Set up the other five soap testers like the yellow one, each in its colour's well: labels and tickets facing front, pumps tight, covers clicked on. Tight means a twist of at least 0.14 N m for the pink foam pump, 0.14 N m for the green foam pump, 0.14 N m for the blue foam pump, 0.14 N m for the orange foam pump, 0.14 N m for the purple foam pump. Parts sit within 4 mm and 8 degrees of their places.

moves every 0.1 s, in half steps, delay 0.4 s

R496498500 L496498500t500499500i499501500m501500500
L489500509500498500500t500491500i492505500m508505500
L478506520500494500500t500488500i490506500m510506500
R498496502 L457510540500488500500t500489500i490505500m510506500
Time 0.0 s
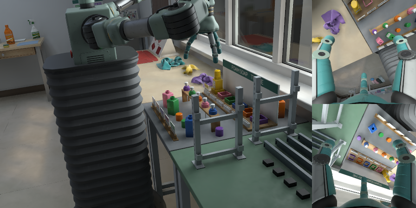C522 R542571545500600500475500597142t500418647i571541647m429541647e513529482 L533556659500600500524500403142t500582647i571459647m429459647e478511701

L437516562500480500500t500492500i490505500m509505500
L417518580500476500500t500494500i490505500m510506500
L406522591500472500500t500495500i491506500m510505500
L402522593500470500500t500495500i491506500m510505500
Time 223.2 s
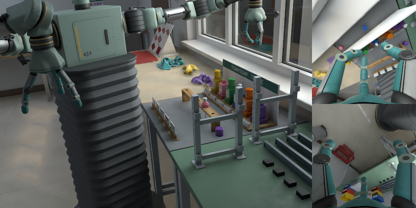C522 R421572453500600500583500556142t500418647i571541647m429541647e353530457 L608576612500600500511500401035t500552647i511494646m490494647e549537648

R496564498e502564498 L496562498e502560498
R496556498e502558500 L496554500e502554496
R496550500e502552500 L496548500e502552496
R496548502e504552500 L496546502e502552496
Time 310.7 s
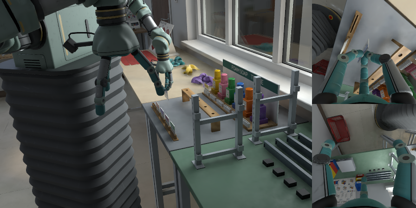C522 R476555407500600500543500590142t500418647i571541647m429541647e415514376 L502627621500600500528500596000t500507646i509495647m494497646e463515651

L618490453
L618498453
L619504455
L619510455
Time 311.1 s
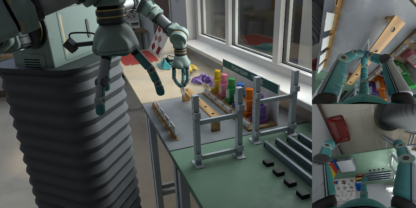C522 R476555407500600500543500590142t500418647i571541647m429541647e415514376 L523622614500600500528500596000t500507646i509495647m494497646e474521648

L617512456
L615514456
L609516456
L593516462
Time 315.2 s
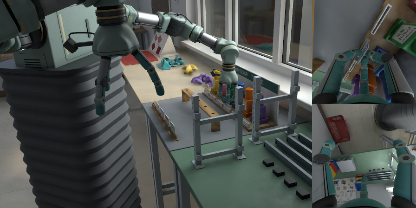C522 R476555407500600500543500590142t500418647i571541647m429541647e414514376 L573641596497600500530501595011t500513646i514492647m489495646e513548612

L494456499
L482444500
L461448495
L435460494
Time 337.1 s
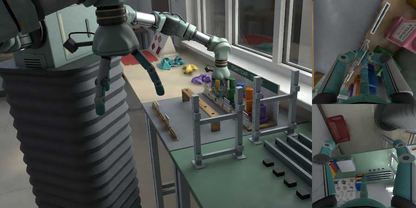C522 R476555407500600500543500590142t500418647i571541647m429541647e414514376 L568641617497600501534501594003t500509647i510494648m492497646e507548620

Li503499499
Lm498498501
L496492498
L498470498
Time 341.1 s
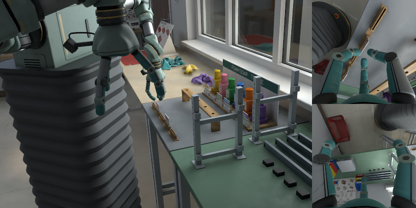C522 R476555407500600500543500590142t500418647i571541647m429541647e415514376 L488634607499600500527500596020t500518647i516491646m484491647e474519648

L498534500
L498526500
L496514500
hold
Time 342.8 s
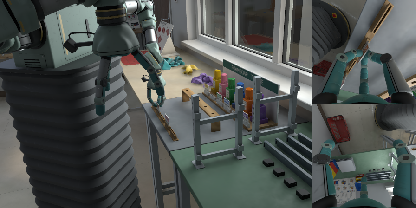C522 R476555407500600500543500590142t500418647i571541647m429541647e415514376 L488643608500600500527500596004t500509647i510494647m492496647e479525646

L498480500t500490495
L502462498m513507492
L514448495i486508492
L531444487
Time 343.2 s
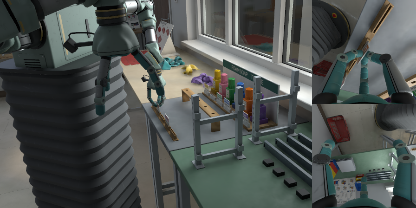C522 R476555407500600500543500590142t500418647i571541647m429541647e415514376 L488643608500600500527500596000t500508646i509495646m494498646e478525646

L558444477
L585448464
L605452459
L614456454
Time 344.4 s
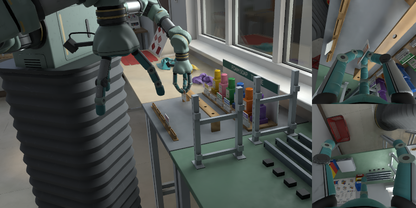C522 R476555407500600500543500590142t500418647i571541647m429541647e415514376 L523623595500600500527500596000t500507646i509495646m494498646e485527642

L616512454
L616514454
L613516456
L603516459
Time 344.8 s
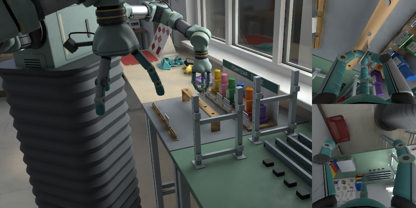C522 R476555407500600500543500590142t500418647i571541647m429541647e415514376 L544622587500600499527501596000t500507646i509495646m494498646e498535633

L581514467
L556512477
L529508489
L510506497
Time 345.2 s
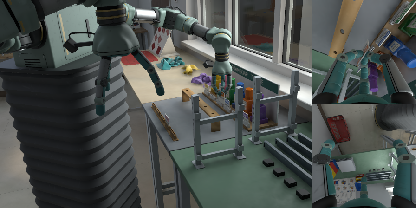C522 R476555407500600500543500590142t500418647i571541647m429541647e414514376 L565625579499600499527501596000t500507646i509495646m494498646e511542618

L500504500
L498504500
L498502500
hold
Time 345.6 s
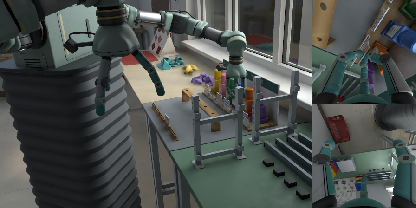C522 R476555407500600500543500590142t500418647i571541647m429541647e414514376 L577627575499600499527501596000t500507646i509495646m494498646e518546606

hold
L498498500
hold
hold
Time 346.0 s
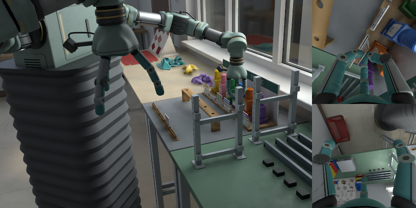C522 R475555407500600500543500590142t500418647i571541647m429541647e414514376 L578629575500600500527500596000t500507646i509495646m494498646e518547606

hold
L496512502500504502500
L496528504500508504500
L496538504
L498534502
L498526500
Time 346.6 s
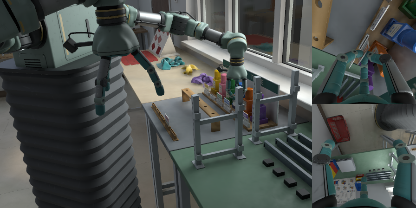C522 R476555407500600500543500590142t500418647i571541647m429541647e414514376 L578629575500600500527500596000t500507646i509495646m494498646e518547606

L498518500
L496518500
L496518500
L496518500
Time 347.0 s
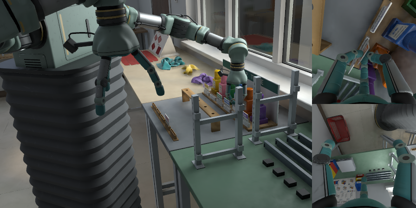C522 R476555407500600500543500590142t500418647i571541647m429541647e414514376 L578635575498600500531501595000t500507646i509495646m494498646e518550603

L498514500
L498508500
hold
hold
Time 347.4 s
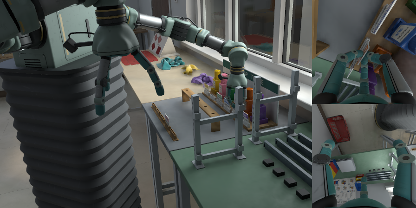C522 R476555407500600500543500590142t500418647i571541647m429541647e414514376 L578639575498600500531501595000t500507646i509495646m494498646e518552601

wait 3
L496496500
hold
hold
Lt500493496i489506494m510505494
Lt500498499i496502498m504502498
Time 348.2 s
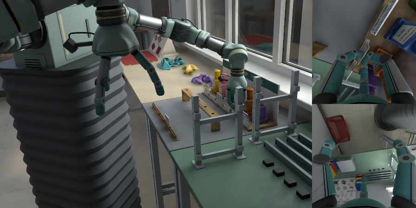C522 R476555407500600500543500590142t500418647i571541647m429541647e414514376 L578641575498600500531501595000t500507646i509495646m494498646e518554600

Lt500501500i501500500m499500500
Lt500502500i502499500m498499500
Lt500503500i502499500m497498500
Lt500504500i503498500m497498500
Lt500507500i506497500m493495500
Lt500506500i504498500
Lm495496500
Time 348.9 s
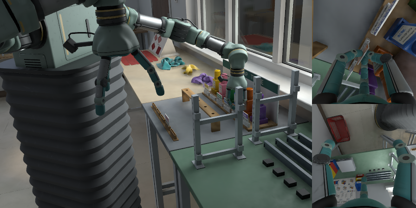C522 R476555407500600500543500590142t500418647i571541647m429541647e414514376 L578641576498600500531501595004t500509646i511494647m492497646e518554600

hold
L496492500
L496472500t500501500
L494450501
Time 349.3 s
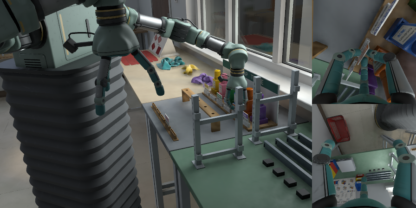C522 R476555407500600500543500590142t500418647i571541647m429541647e414514376 L578641576498600500531501595016t500516646i515491647m487493646e518554600

L482438498
L464442497
L433456494
L409470492
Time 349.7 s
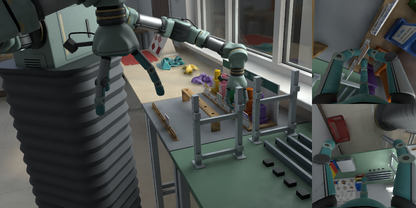C522 R476555407500600500543500590142t500418647i571541647m429541647e414514376 L578640576498600500531501595020t500518646i516491647m484491646e518553601

L389482490500498500500
L381490488
L377498489500498500500
L374502487
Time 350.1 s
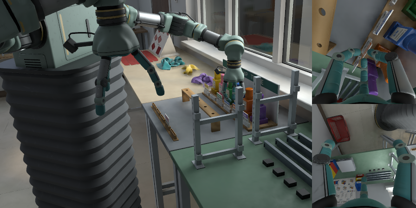C522 R476555407500600500543500590142t500418647i571541647m429541647e414514376 L573631575499600500531500595020t500518646i516491647m484491646e516547609

L374504487
L374506487500498500500
L375506489
L375508489e478494524
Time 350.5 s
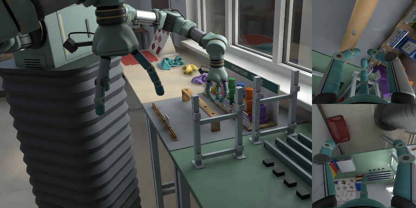C522 R475555407500600500543500590142t500418647i571541647m429541647e414514376 L553629573499600500530500595020t500518646i516491647m484491646e508544621

L377506489
L379508489
L381508490500498500500
L389508490
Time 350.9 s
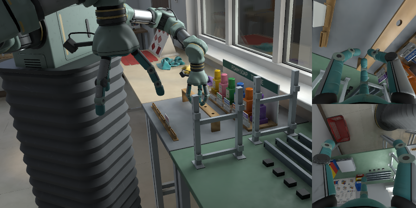C522 R476555407500600500543500590142t500418647i571541647m429541647e414514376 L532630570500600501529499596020t500518646i516491647m484491646e502543628

L411506492
L437504493
L466504497
L484504497
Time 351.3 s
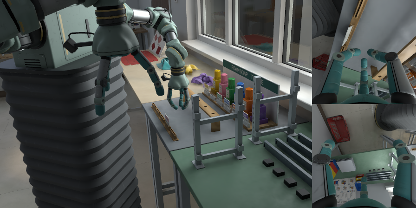C522 R476555407500600500543500590142t500418647i571541647m429541647e415514376 L511632568500600501528499596020t500518646i516491647m484491646e498543631

hold
L498502500
hold
hold
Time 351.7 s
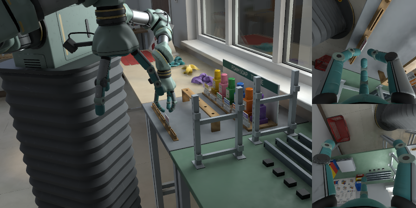C522 R475555407500600500543500590142t500418647i571541647m429541647e415514376 L499633567500600501528499596020t500518646i516491647m484491646e497546631

hold
hold
hold
hold
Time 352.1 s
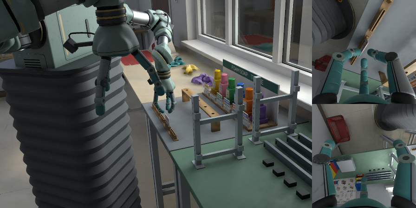C522 R476555407500600500543500590142t500418647i571541647m429541647e415514376 L498634567500600501528499596020t500518646i516491647m484491646e497546631

L500498502
hold
hold
L498498500
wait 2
L498512498
L500526496498500500500
L500536496
L500538498
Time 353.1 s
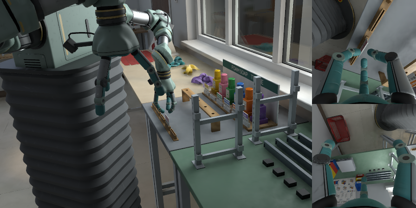C522 R476555407500600500543500590142t500418647i571541647m429541647e415514376 L498634567500600501528499596020t500518646i516491647m484491646e497546631

L498532500
L498524500
L498514500
hold
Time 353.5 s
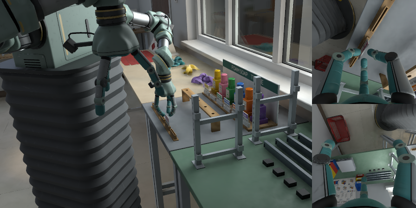C522 R476555407500600500543500590142t500418647i571541647m429541647e415514376 L499639566500600500528500596020t500518646i516491647m484491646e497549629

L498500500
hold
hold
Lt500496500i495503500m504502500
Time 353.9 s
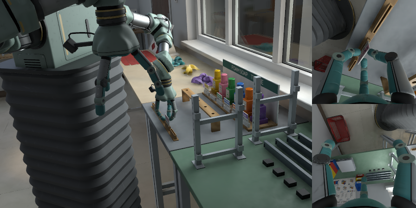C522 R476555407500600500543500590142t500418647i571541647m429541647e415514376 L499643566500600500528500596020t500518646i516491647m484491646e497551629

hold
Lt500496500
Lt500496500i495503499m504502500
Lt500496500i495503499m504502500
Lt500496500i495502500m504502500
Lt500501500i500499500m505503500
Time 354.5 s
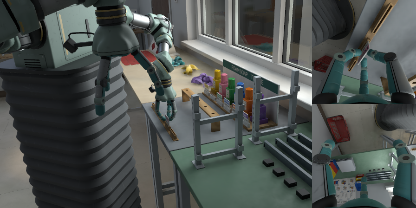C522 R476555407500600500543500590142t500418647i571541647m429541647e415514376 L499643566500600500528500596013t500515646i512493647m487493646e497551629

Lt500501500i500500499
Lm506503500
Lt500497499i494503498m504502498
Lt500493497i489506495m508504494
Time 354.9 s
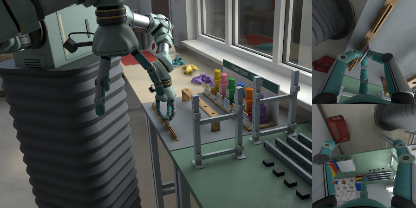C522 R476555407500600500543500590142t500418647i571541647m429541647e415514376 L499643566500600500528500596006t500511647i509495647m490494647e497551629

Lt500489495i484509491m513506490
L498488500t500490495i484508491
L498470500
L505452508i485509491
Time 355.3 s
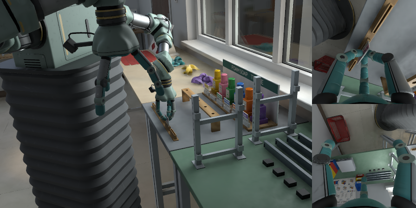C522 R476555407500600500543500590142t500418647i571541647m429541647e415514376 L499643566500600500528500596003t500511646i510495647m493498647e497551629

L514444519
L532444539
L551446560
L569450578
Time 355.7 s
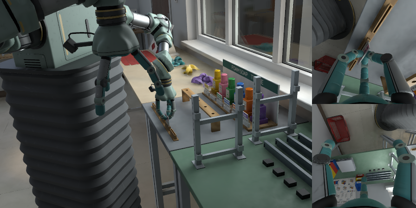C522 R476555407500600500543500590142t500418647i571541647m429541647e415514376 L499641566500600500528500596000t500509645i508495647m494499645e497551629

L580452587
L584458593
L585460595
L585466595
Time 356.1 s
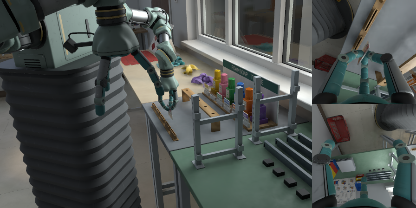C522 R476555407500600500543500590142t500418647i571541647m429541647e415514376 L503632572500600500528500596000t500509645i508495647m494499645e494542634

L585472595m512504493
L585480595i485509490
L585490595
L585498595502500498500
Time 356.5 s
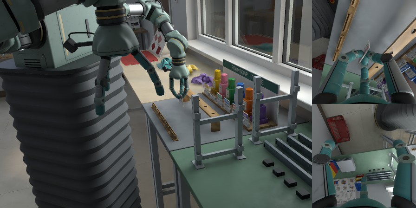C522 R476555407500600500543500590142t500418647i571541647m429541647e415514376 L518625588500600500528500596000t500509645i508495647m494499645e488530641

L585504595
L583510595
L583514595
L582516593
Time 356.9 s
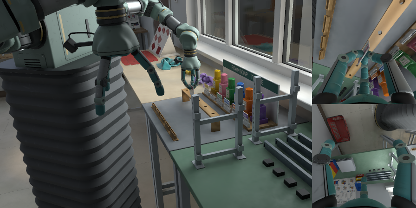C522 R476555407500600500543500590142t500418647i571541647m429541647e415514376 L533622604500600499528501596000t500509645i508495647m494499645e485527642

L578516588e549540462
L567514574e552536457
L551512556e545532460
L531508535
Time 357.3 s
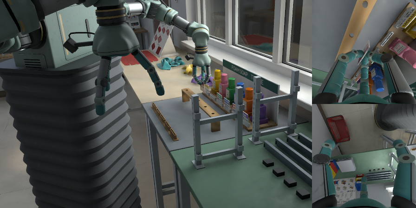C522 R476555407500600500543500590142t500418647i571541647m429541647e415514376 L548623621500600500528500596000t500509645i508495647m494499645e488530640

L512506517
L501504506t500491495m511503494
L498502502
L498502500
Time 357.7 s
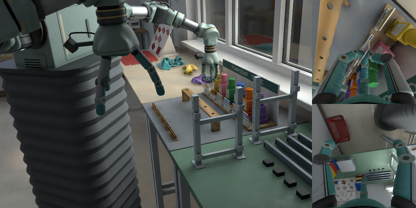C522 R476555407500600500543500590142t500418647i571541647m429541647e415514376 L560627635500600499528501596000t500509645i508495647m494499645e496536634

hold
L496500498
hold
L496498498
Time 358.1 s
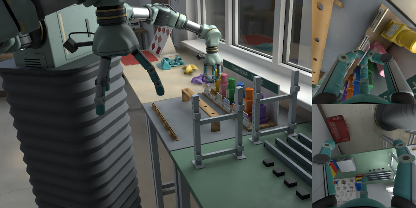C522 R476555407500600500543500590142t500418647i571541647m429541647e414514376 L562628637500600500528500596000t500509645i508495647m494498646e498538632

hold
hold
hold
hold
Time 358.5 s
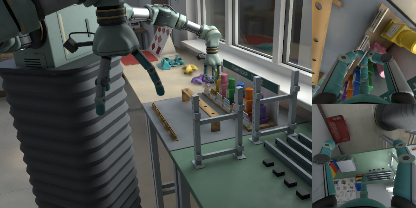C522 R476555407500600500543500590142t500418647i571541647m429541647e414514376 L562629637500600500528500596000t500509645i508495647m494498646e498539632

L496494498
hold
L496494498
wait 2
L496514496498502504500
L495532494499504506500
L495542492
L498534496t500491495i485510490m511502495
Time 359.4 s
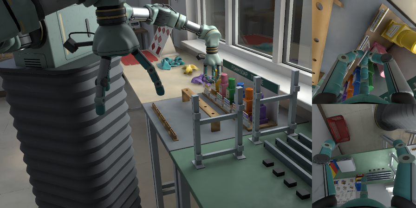C522 R476555407500600500543500590142t500418647i571541647m429541647e414514376 L562629637500600500528500596000t500509645i508495647m494498646e498539632

L498524498
L496518500
L498518500502500500500
L498518500
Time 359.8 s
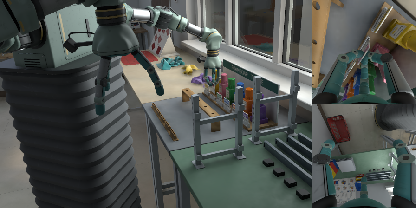C522 R476555407500600500543500590142t500418647i571541647m429541647e414514376 L562633637498600499529501596000t500509645i508495647m494498646e500542629

L500518498
L500514498
L500508500
hold
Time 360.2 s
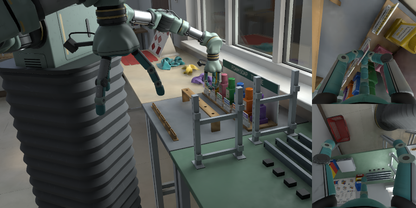C522 R476555407500600500543500590142t500418647i571541647m429541647e414514376 L562638637497600499529501596000t500509645i508495647m494498646e502545627

hold
hold
Lt500495497i492505495m506501497
Lt500499500i499500500m501500500
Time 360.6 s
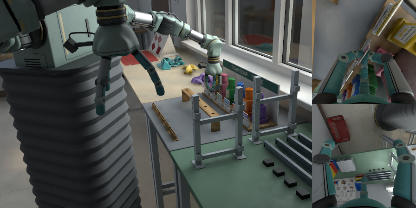C522 R476555407500600500543500590142t500418647i571541647m429541647e414514376 L562641637497600500529501596000t500509645i508495647m494498646e503548625

Lt500502500i501499500m499499500
Lt500503500i502499500m497499500
Lt500504500i503499500m496498500
Lt500508500i507496499m490494500
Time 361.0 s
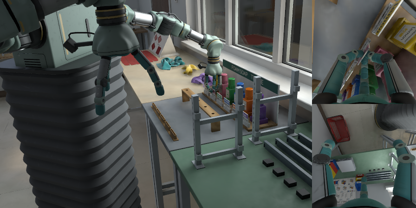C522 R476555407500600500543500590142t500418647i571541647m429541647e414514376 L562641637497600500530501596001t500509645i508495647m494498646e503548625

Lt500516501i514492499m484489500
Lt500523501i519489500m480486501
Lt500525501i521488500m478486501
Lt500516500
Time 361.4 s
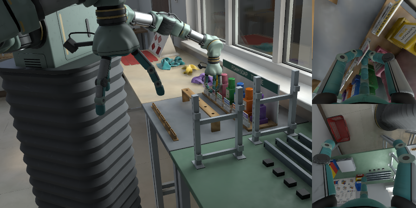C522 R476555407500600500543500590142t500418647i571541647m429541647e414514376 L562641637497600500529501596007t500512645i511494647m491497646e503548625

hold
hold
hold
hold
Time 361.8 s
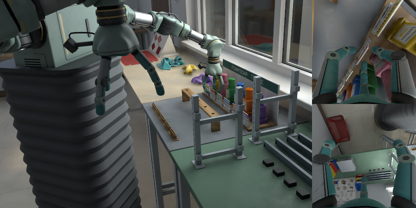C522 R476555407500600500543500590142t500418647i571541647m429541647e414514376 L562641637497600500529501596052t500536647i529483647m471484647e503548625

L492484497
L481462494
L463436491
L441416487
L422402483498500498500
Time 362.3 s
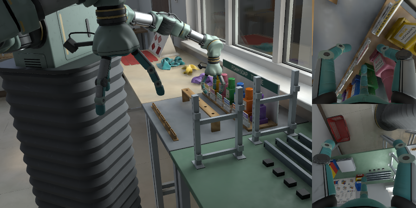C522 R476555407500600500543500590142t500418647i571541647m429541647e414514376 L562641637497600500529501596070t500543647i537479647m463479647e503548625

L414394479
L412388478498500498500
L412388478
L412392480
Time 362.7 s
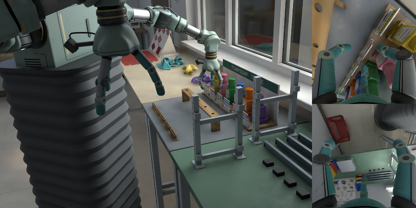C522 R476555407500600500543500590142t500418647i571541647m429541647e414514376 L556631635498600501529500596070t500543647i537479647m463479647e493535636

L416398479498500498500e419436533
L426408482e428448524
L443424487e441462517
L463446493
